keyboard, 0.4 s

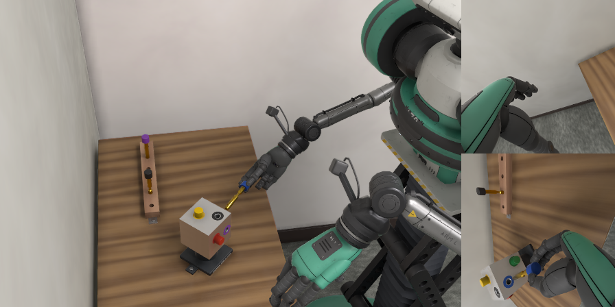R 50 1132 1144, -55 4 -84, -43 84 32, 13, tips 15 32 124, 23 62 125, 6 60 125, -10 43 56, -22 42 51. L 132 835 601, 0 100 1, 92 -1 40, 96, tips 15 12 123, 21 -106 124, 4 -106 125, -13 -107 122, -28 -104 102. Base. Camera 2076, 0 67 75, 100 -1 0

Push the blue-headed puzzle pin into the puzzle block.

R> d4 f1 s7 k3 e2 x13
